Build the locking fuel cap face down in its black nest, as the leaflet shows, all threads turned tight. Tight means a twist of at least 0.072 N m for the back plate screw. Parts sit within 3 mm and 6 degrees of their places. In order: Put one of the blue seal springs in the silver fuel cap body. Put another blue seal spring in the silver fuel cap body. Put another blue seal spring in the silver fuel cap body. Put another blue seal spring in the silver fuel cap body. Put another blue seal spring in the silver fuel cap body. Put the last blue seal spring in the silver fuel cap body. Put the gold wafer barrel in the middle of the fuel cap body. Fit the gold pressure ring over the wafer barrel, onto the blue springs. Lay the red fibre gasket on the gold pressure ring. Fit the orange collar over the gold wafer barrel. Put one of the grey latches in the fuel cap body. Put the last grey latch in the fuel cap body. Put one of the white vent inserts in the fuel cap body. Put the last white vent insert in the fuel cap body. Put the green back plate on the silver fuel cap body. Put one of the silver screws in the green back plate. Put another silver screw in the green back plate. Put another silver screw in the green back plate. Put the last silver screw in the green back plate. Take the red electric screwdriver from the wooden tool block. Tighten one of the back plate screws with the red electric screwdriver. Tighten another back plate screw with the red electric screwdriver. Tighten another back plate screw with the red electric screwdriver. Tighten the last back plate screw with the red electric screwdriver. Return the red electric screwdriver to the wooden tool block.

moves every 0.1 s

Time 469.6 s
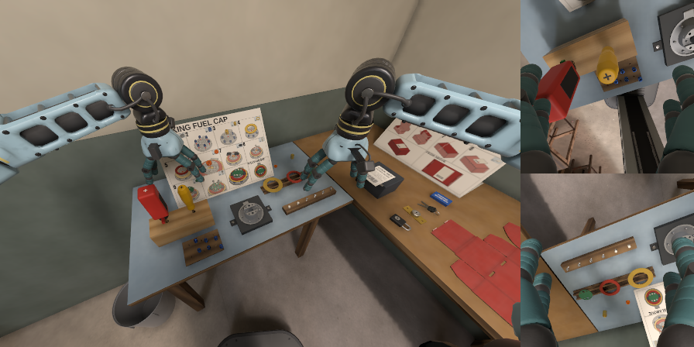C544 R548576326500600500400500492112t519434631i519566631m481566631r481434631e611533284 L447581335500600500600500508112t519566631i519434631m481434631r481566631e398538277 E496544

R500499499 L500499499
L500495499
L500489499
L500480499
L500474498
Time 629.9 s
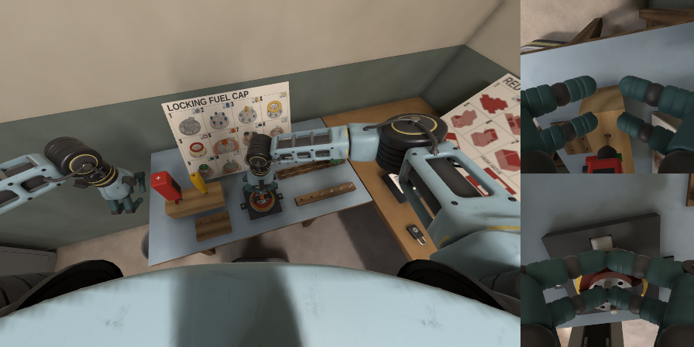C560 R505644321500600500599500510000t519493608i519507608m481507609r481492609e574562304 L409626303500600500491500600016t519516609i519484609m481484609r481516609e377548237 E500560

Rt500493501i500507501m500506500r500494500
R501500499t500493501i500507501m500507501r500493501
R501491499
R501481499t500498500m500503500r500497500
R501470499
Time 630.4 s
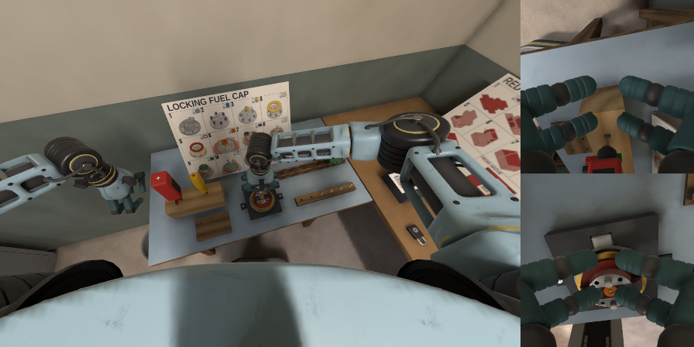C560 R505641321500600500599500510013t519485609i519514609m481514609r481486609e575561304 L409626303500600500491500600016t519516609i519484609m481484609r481516609e377548237 E500560

R501465499
R501471499
R501482499
hold
hold
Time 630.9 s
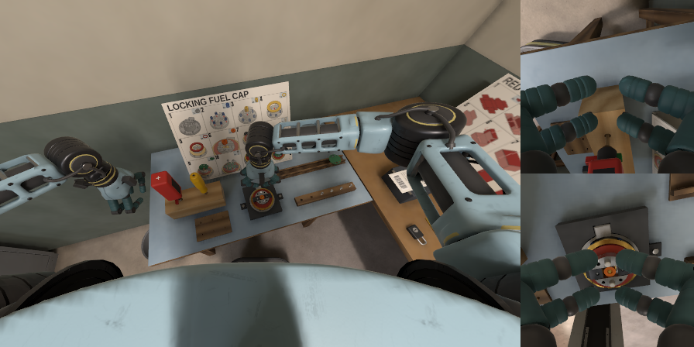C560 R505633321500600500599500510013t519485609i519514609m481514609r481486609e577557305 L409626303500600500491500600016t519516609i519484609m481484609r481516609e377548237 E500560

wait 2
Rt500498503i500502503m500502503r500498503
Rt500488514i500512514m500512514r500488514
Rt500471521i500531522m500531522r500469522
Rt500459519i500544520m500544520r500456520
Rt500460509i500541511m500540511r500460511
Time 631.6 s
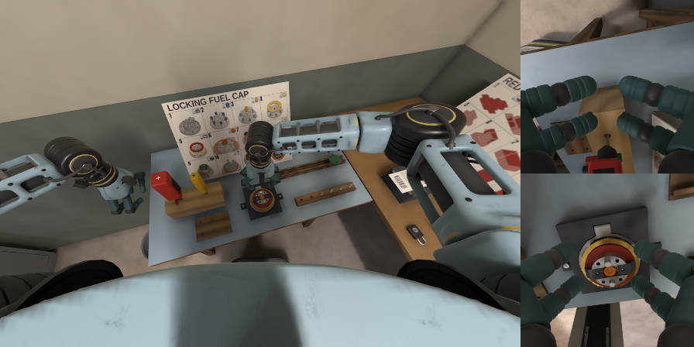C560 R505633321500600500599500510062t518460630i519538629m481538629r481462629e577557305 L409626303500600500491500600016t519516609i519484609m481484609r481516609e377548237 E500560

Ri500525503m500525503r500475503
Ri500514499m500514499r500486499
Rm500506499r500494499
Ri500503499
R506498501500503500500t500512500i500489499m500489499r500511499
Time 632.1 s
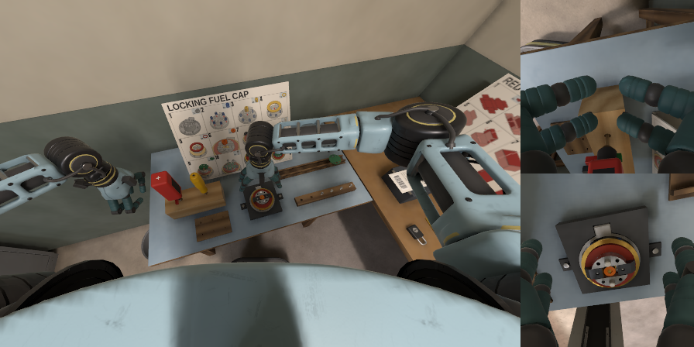C560 R505633321500600500599500510112t518434631i519566632m481565631r481435631e577557305 L409626303500600500491500600016t519516609i519484609m481484609r481516609e377548237 E500560

R516496506500508500500m500489500r500511500
R530493512500515500500t500511500m500489500r500511500
R545491519500522500500t500511500i500490500m500489500r500511500
R556491524500527500500t500512500i500488500m500489500r500511500
R562493527500530500500t500511500i500488500m500489500r500511500
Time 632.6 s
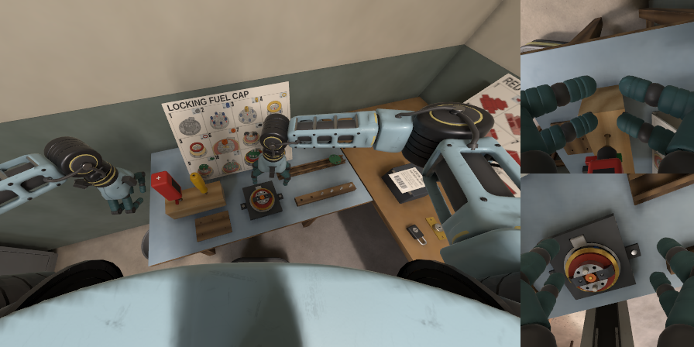C560 R516631326500600500600500491082t518452631i519550631m481550632r481450632e586555303 L410626303500600500491500600016t519516609i519484609m481484609r481516609e378548237 E500560

R565495528500531500500t500511500i500489500m500489500r500511500
R566497528500532500500t500511500i500489500m500489500r500511500
R567498528500532500500t500509500i500489500m500489500r500511500
R567499528500532499500t500505500i500495500m500496500r500504500
R567500528500532499500t500503500i500495500m500495500r500505500
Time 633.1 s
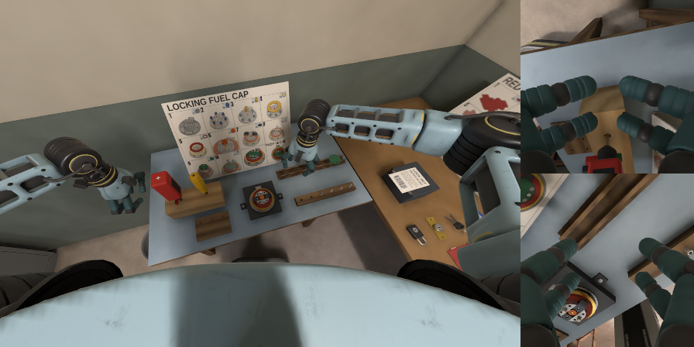C560 R540629337499600500587501451053t518467631i519535631m481536632r481464632e601554295 L409626303500600500491500600016t519516609i519484609m481484609r481516609e377548237 E500560

R567501529500532499500t500503499i500496499m500496499r500504499e523494484
R566504528501532499500t500507499i500491499m500491499r500509499e518497487
R566508528501533500500t500502499i500497499m500497499r500503499
R564515527500532500500t500498500i500501500m500500501r500501500
R562523526500532500500i500503500m500502500r500498500
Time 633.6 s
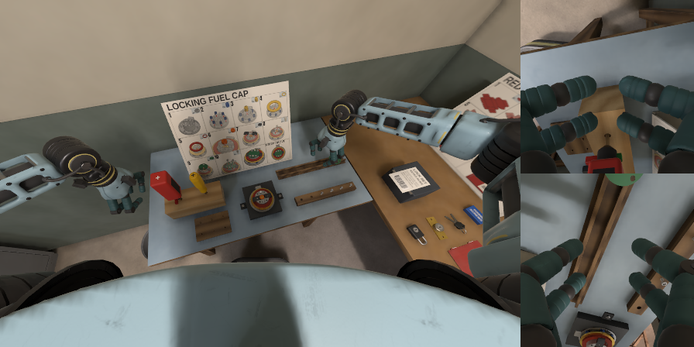C560 R565631348499600500558500419044t519470630i519530631m481530631r481470631e609553290 L409625303500600500491500600016t519516609i519484609m481484609r481516609e377548237 E500560

R555528523500530499500
R547529519501527499500
R534526514501520499500
R521521508501512499500
R509515503
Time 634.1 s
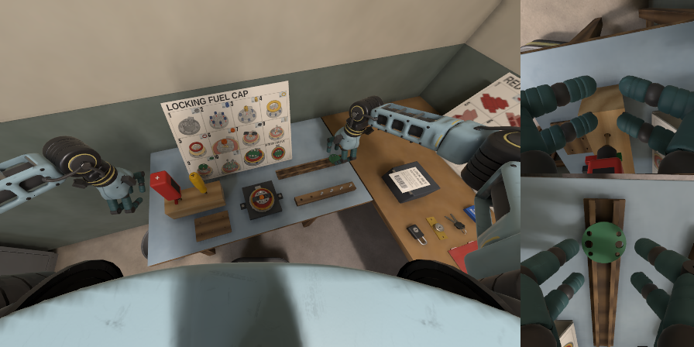C560 R582641356499600500529500404048t519468631i519532631m481532631r481468631e608558290 L409625303500600500491500600016t519516609i519484609m481484609r481516609e377548237 E500560

hold
hold
hold
hold
hold
R501502501
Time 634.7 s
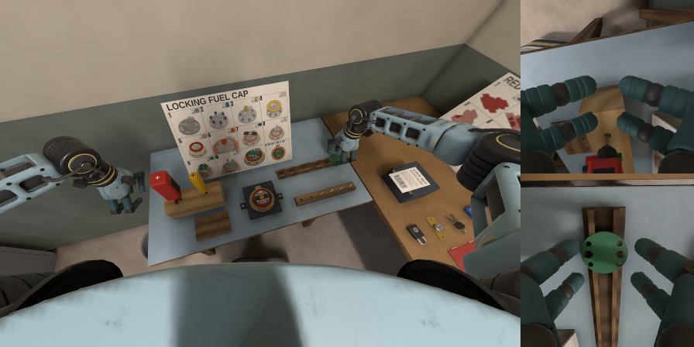C560 R582643356500600500528500404048t519468631i519532631m481532631r481468631e607559290 L409625303500600500491500600016t519516609i519484609m481484609r481516609e377548237 E500560

R501505502
R501509502
R500511501
R500512499
R501510499
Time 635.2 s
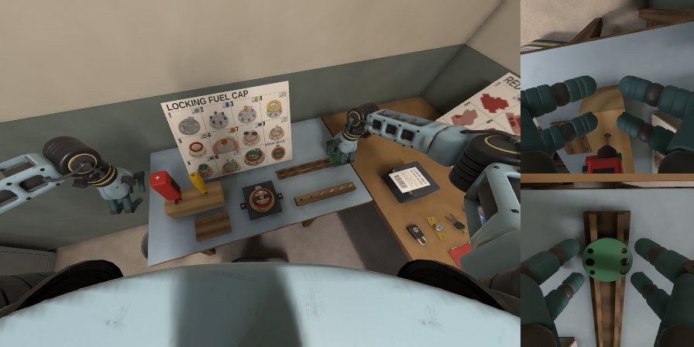C560 R583647357500600500528500404048t519468631i519532631m481532631r481468631e605560291 L409625303500600500491500600016t519516609i519484609m481484609r481516609e377548237 E500560

R500507499
hold
hold
hold
hold
Rt500511500i500489500m500489500r500510500
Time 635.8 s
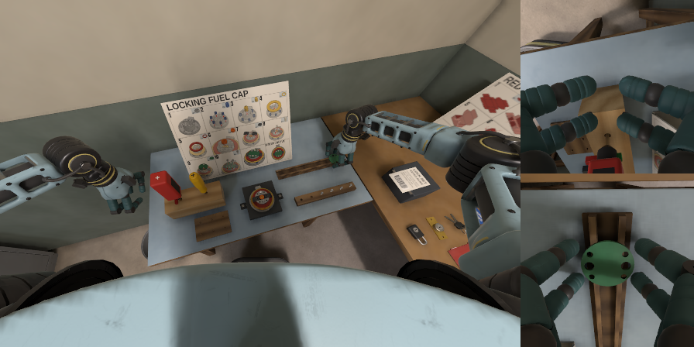C560 R583649357500600500528500404048t519468631i519532631m481532631r481469631e605561291 L409625303500600500491500600016t519516609i519484609m481484609r481516609e377548237 E500560

Rt500503500i500496500m500495500r500504500
Rt500503500r500504500
Rt500502500i500496500m500499500r500505500
Rt500500501m500500501
Rt500499500m500500501
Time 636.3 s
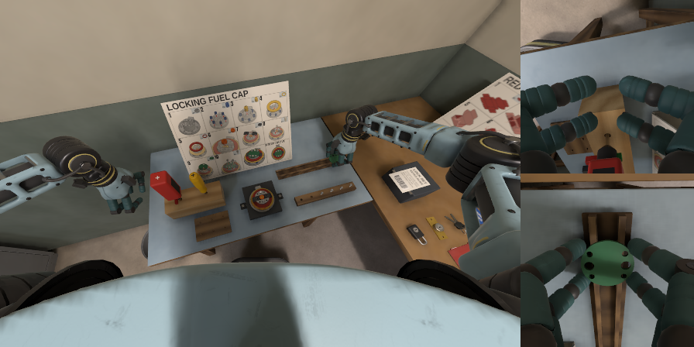C560 R583649357500600500528500404036t519473631i519526631m481527631r481475631e605561291 L409625303500600500491500600016t519516609i519484609m481484609r481516609e377548237 E500560

Rt500502499m500496499r500503499
Rt500506498i500493498m500491497r500508498
Rt500509498i500488497m500486496r500513496
Ri500487496r500513496
hold
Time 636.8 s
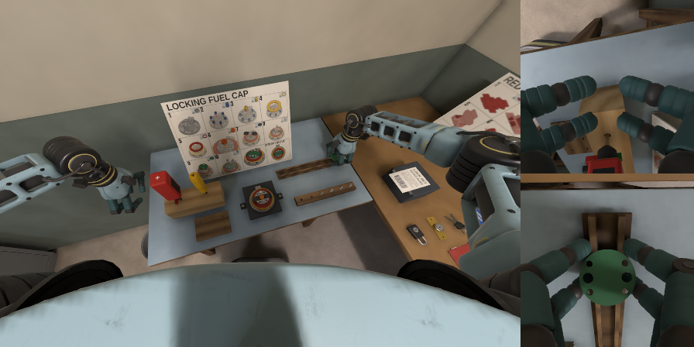C560 R583649357500600500528500404026t519479630i519521630m481521630r481479630e605561291 L409625303500600500491500600016t519516609i519484609m481484609r481516609e377548237 E500560

Rt500506499i500490497m500489497r500511497
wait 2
R501497499
R501494499r500511497
R495487496
R485479490
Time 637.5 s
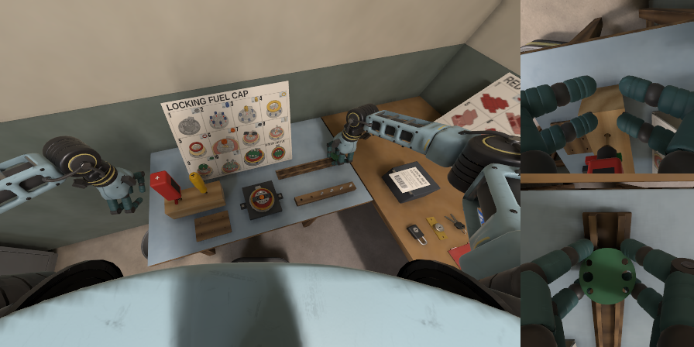C560 R582647357500600500528500404019t519482629i519517629m481517629r481484629e606561291 L409625303500600500491500600016t519516609i519484609m481484609r481516609e377548237 E500560

R472473482t500504499i500492498m500492498r500508498
R461468475t500495502i500507503m500509503r500491503
R450468470i500509504m500510504
R458476474
R472486482
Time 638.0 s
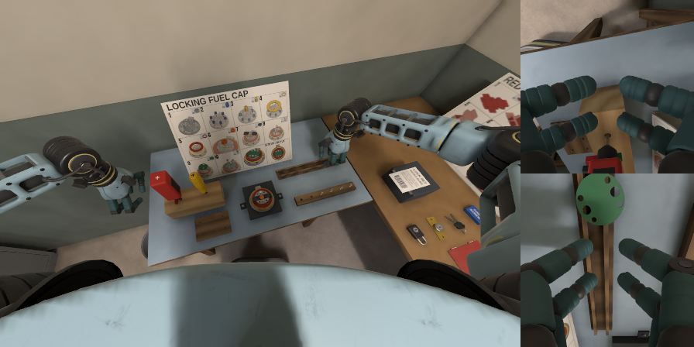C560 R568637349500600501528501404024t519479631i519519631m481519631r481481631e609555289 L409625303500600500491500600016t519516609i519484609m481484609r481516609e377548237 E500560

hold
R496498496i500501500m500501500
hold
hold
R510498504500499500500t500494500i500506500m500506500r500494500
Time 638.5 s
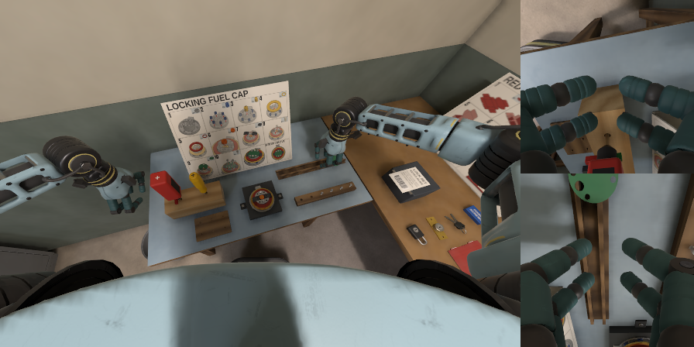C560 R565635347500600500528500404026t519479631i519521631m481521631r481479631e609555289 L409625303500600500491500600016t519516609i519484609m481484609r481516609e377548237 E500560

R520498510500497500500t500485500i500515500m500515500r500485500
R533502518500496500500
R540507523500495500500
R539515522500494500500
R533521518
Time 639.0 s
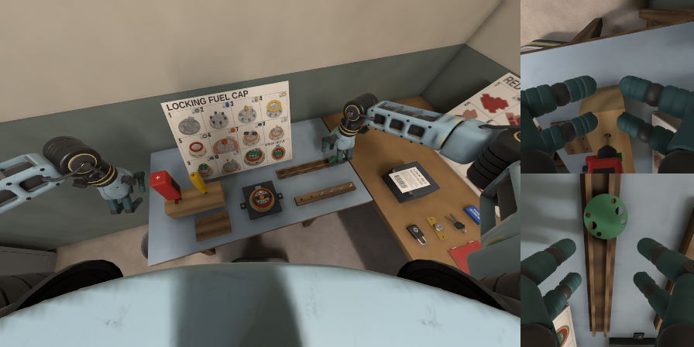C560 R576637353500600499532500405055t519464631i519535631m481535631r481465631e609556289 L409625303500600500491500600016t519516609i519484609m481484609r481516609e377548237 E500560

R522521512501496500500
R512518506
R505511502
hold
hold
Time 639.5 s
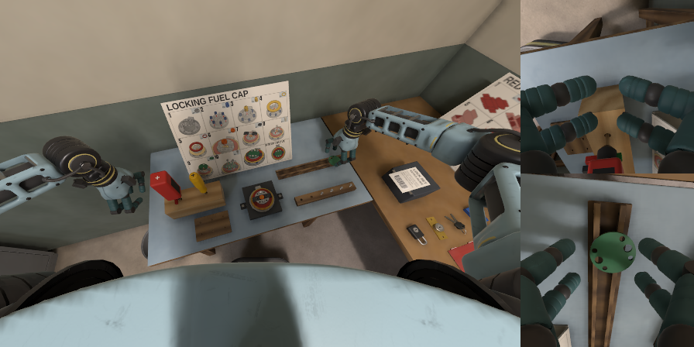C560 R581643357500600500536500407055t519464631i519536631m481536631r481465631e607559290 L409625303500600500491500600016t519516609i519484609m481484609r481516609e377548237 E500560

hold
hold
R501503499
R501506499
R501509499
R500511499
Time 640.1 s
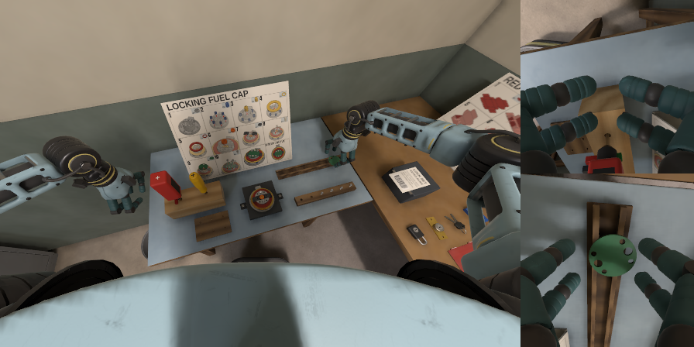C560 R581645357500600500536500407055t519464631i519536631m481536631r481465631e606560290 L409625303500600500491500600016t519516609i519484609m481484609r481516609e377548237 E500560

R500511499
R500510499
R501507499
hold
hold
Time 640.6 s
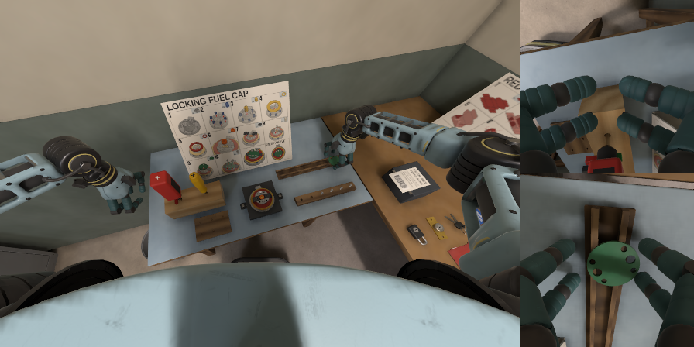C560 R582648357500600500536500407055t519464631i519536631m481536631r481464631e605562291 L409625303500600500491500600016t519516609i519484609m481484609r481516609e377548237 E500560

R500500499
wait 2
Rt500512500i500488500m500488500r500512500
hold
Rt500512500i500488500m500488500r500512500
Rt500502499i500496499m500496499r500504499
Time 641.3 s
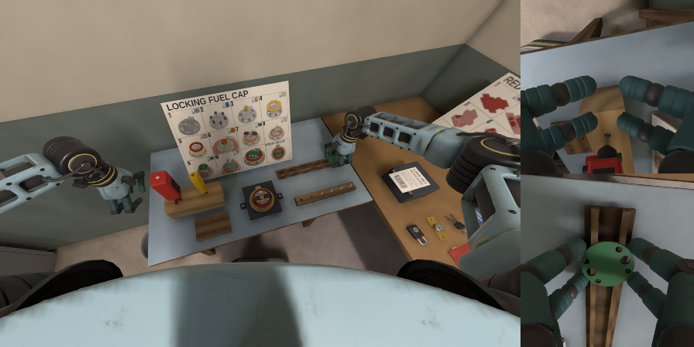C560 R581649357500600500536500407035t519475631i519526631m481526631r481474631e605562291 L409625303500600500491500600016t519516609i519484609m481484609r481516609e377548237 E500560

Rt500505499i500492498m500492498r500508498
Rt500508498i500487496m500487496r500512497
Rm500487496r500513496
Rt500508498i500487496m500487496r500513496
Rm500492498r500513496
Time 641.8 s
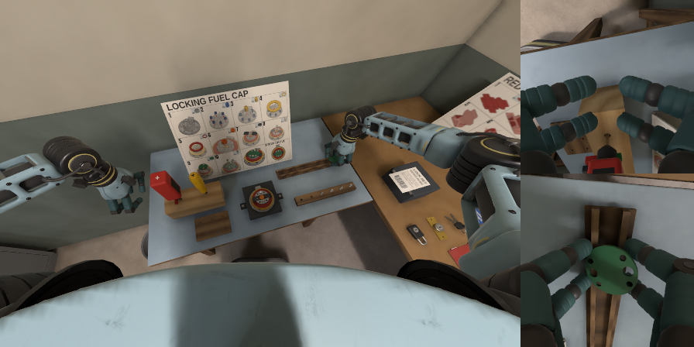C560 R581649357500600500536500407026t519480630i519522630m481519629r481477630e605562291 L409625303500600500491500600016t519516609i519484609m481484609r481516609e377548237 E500560

hold
hold
Rt500503499i500494498m500496499r500507498
Rt499500500i500501500m500500499r500499500
Rt500498500i500502500m500502500r500498500
Rt500496500i500504500m500504500r500496500
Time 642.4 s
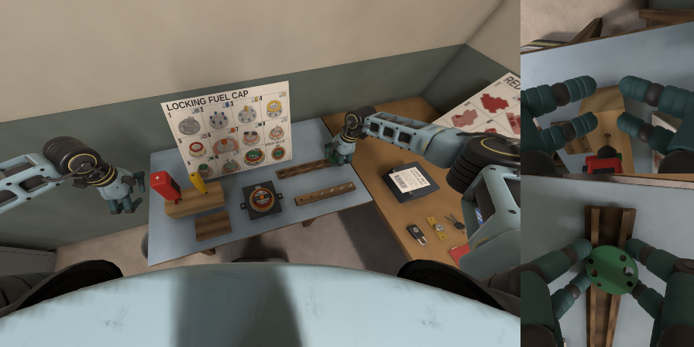C560 R581649357500600500536500407028t518479630i519523630m481520629r481476630e605562291 L409625303500600500491500600016t519516609i519484609m481484609r481516609e377548237 E500560

Rt500488500i500511500m500512500r500490500
Rt500487500i500511500m500514501r500488500
Rt500490501i500509501r500492501
hold
Rm500503501
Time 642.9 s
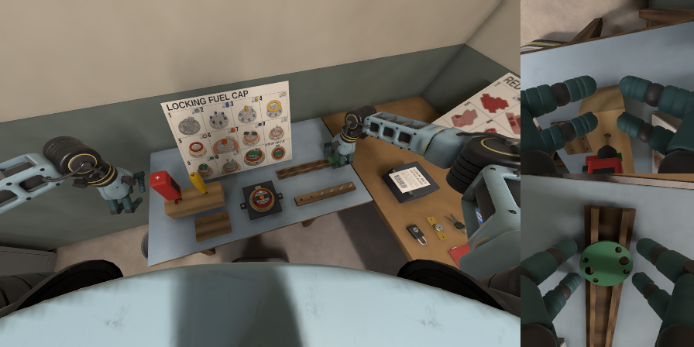C560 R581649357500600500536500407053t518465631i519534631m481534630r481465631e605562291 L409625303500600500491500600016t519516609i519484609m481484609r481516609e377548237 E500560

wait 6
R500498499
hold
hold
hold
hold
R501499499t500511500i500489500m500489500r500511500
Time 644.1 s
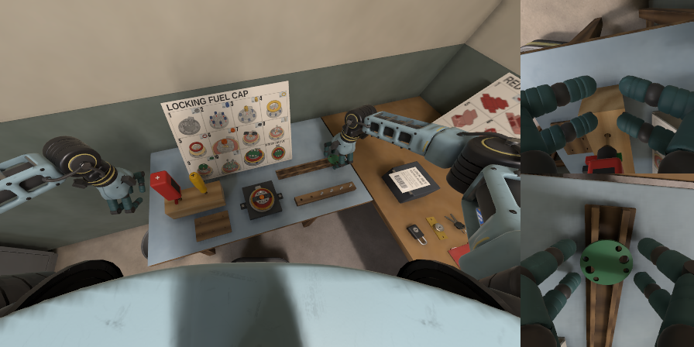C560 R581648357500600500536500407054t518465631i519535631m481535631r481465631e605561291 L409625303500600500491500600016t519516609i519484609m481484609r481516609e377548237 E500560

R501499500t500503499i500495499m500495499r500505499
Rt500504500i500496500m500496500r500504500
Rt500505500i500495500m500495500r500506500
R500499499t500504500i500495499m500495499r500505499
Rt500504500i500496500m500496500r500505500
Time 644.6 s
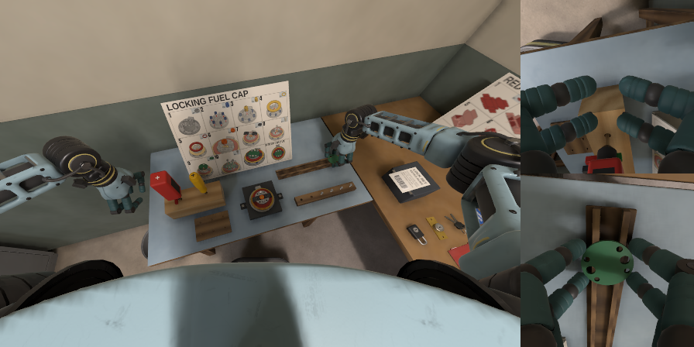C560 R581648357500600500536500407036t518474631i519526631m481526631r481474631e605561291 L409625303500600500491500600016t519516609i519484609m481484609r481516609e377548237 E500560

Rt500502499i500496499m500496499r500504499
Rt500505499i500492498m500492498r500509498
Rt500508498i500487497m500486497r500514496
Rm500487497
hold
Rm500489497
Ri500490497m500490497r500511497
hold
Rt500503500i500495499m500495499r500507499
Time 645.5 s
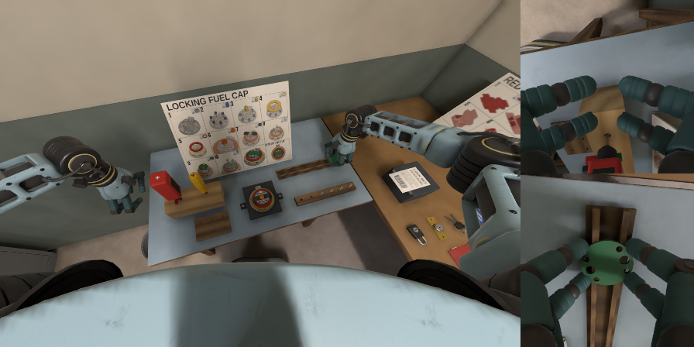C560 R581648357500600500536500407032t519476630i519524631m481524631r481476631e605561291 L409625303500600500491500600016t519516609i519484609m481484609r481516609e377548237 E500560

R500496499
R499492498
R490483493500502500500t500503499r500507498
R480476487500504500500r500506498
R466470479500507500500t500502499i500495499m500495499
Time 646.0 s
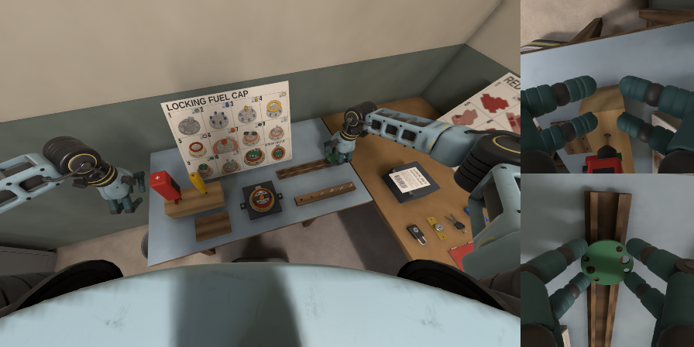C560 R578643355500600500534500406033t519475631i519524631m481524631r481475631e607560290 L409625303500600500491500600016t519516609i519484609m481484609r481516609e377548237 E500560

R456468473500508500500
R447471467499509500500t500504499i500492498m500492498r500509498
R442476464499509500500t500506498i500490497m500490497r500511497
R439484462499510500500t500507499i500489497m500489497r500512497e492495508
R438491462499510500500e486498512
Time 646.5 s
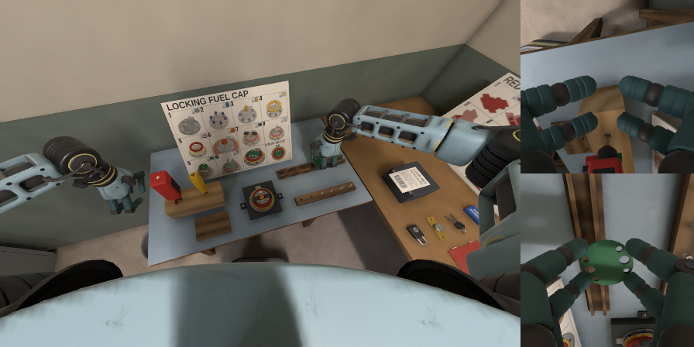C560 R558634343501600501522501402032t519476630i519524631m481524630r481476631e609556290 L409626303500600500491500600016t519516609i519484609m481484609r481516609e377548237 E500560

R437496461499510500500t499506499e483499514
R437498461499510500500r500511497
R437499460499509501500t499504499i500491498m500491498r500510498
R437499460500509501500i500492498m500492498r500509498
R437499461500509501500t500504499i500493498m500493498r500508498
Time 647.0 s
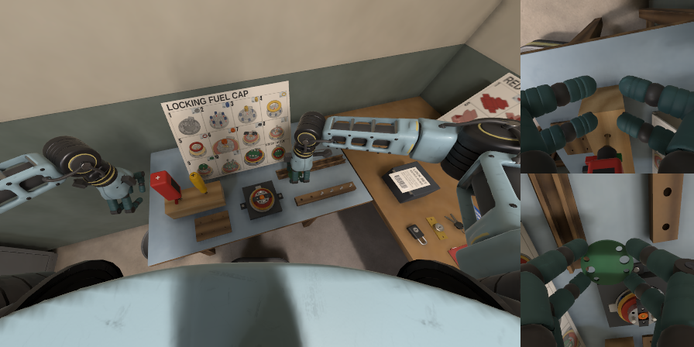C560 R534633328501600500509500400032t519476631i519524631m481524631r481476631e601556295 L409626303500600500491500600016t519516609i519484609m481484609r481516609e377548237 E500560

R437499461500510501500
R437500461500510500500
R439501462500509501500
R448506467500508501500
R460512474499506501500
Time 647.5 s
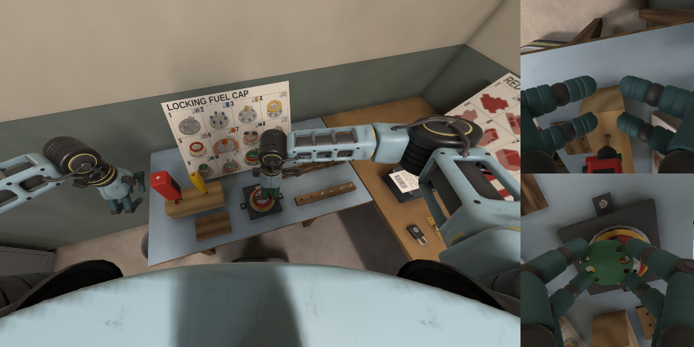C560 R511634315501600500497500400033t519476631i519524631m481524630r481476631e585561302 L409626303500600500491500600016t519516609i519484609m481484609r481516609e378548237 E500560

R476515483
R488515491
hold
R499505498t499502499i501495499m501495499r501506498
Ri501495499m501495499
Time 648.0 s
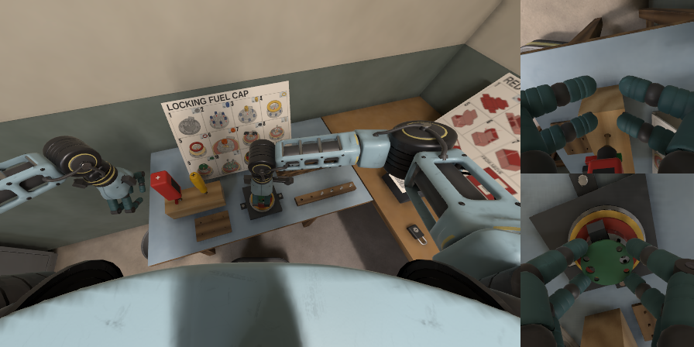C560 R506639312500600499495499400033t519475630i519524631m481524631r481475631e579564303 L409626303500600500491500600016t519516609i519484609m481484609r481516609e377548237 E500560

Ri501495499m501495499
Rt500504499i501494498m501494498r501508498
Ri501493498m501493498r501508498
Ri501493498m501493498r501508498
R502501499r501508498
R502502499
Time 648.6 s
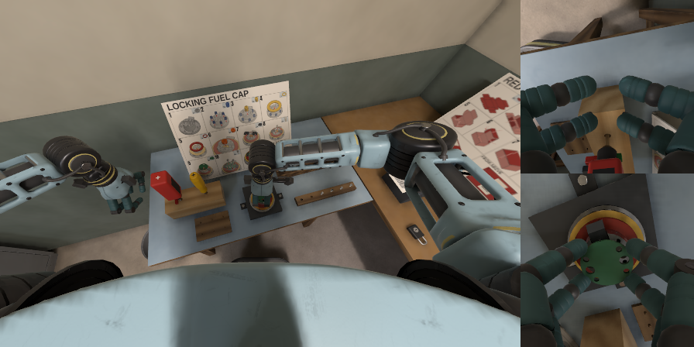C560 R506639312500600499495499400033t519475630i519524630m481524630r481475631e579565302 L409626303500600500491500600016t519516609i519484609m481484609r481516609e377548237 E500560

R502503499
R501503499501501500500
R501503499
R501503499
hold
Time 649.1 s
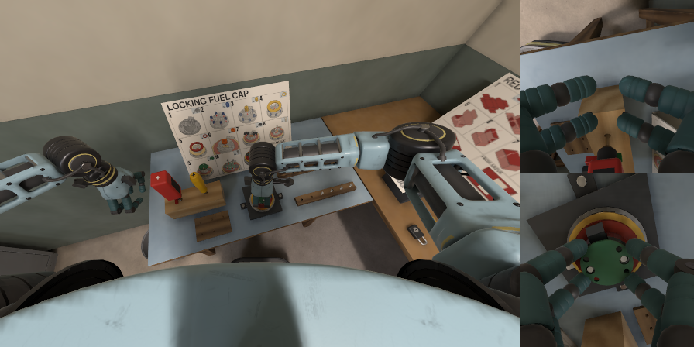C560 R506640312500600500494500400033t519475630i519524630m481524630r481475631e579565302 L409626303500600500491500600016t519516609i519484609m481484609r481516609e377548237 E500560

hold
hold
R501500499
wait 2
R501502499t500502500i500497499m500496499r500504499
R501503499t500501500i500501500m500501500r500501500
Rt500498500i500502500m500502500r500498500
